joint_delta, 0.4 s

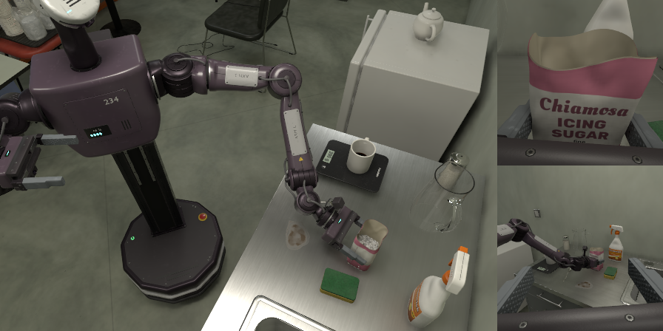R joints 26 42 21 144 -68 24 -88, 345 -69 430, 24 97 -7, 97 -24 5, 110. L joints 77 74 -119 84 19 -45 -74, 615 595 70, 78 57 -26, 59 -81 0, 86. Torso joints 784. Camera 939 171 1009, -60 17 -78, 32 95 -4

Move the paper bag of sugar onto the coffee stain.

R496499507503499504501500 L515523508528491500483494
